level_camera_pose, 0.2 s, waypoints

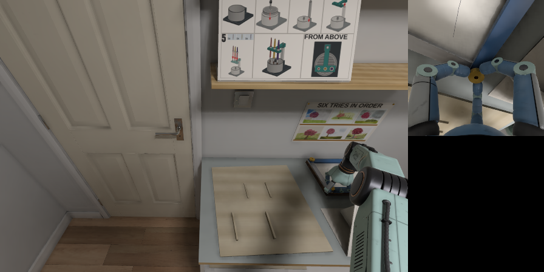R 621 735 496, 1 100 0, -4 0 -100, 24, tips 0 -20 131, 20 4 130, -15 12 131. Base. Camera 771, 0 63 78, 100 0 0
R655684374501600500496500400024t500500500i500500500m500500500 B500500500

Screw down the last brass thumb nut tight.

R655684374501600500497500400033t500495501i503506502m495501501
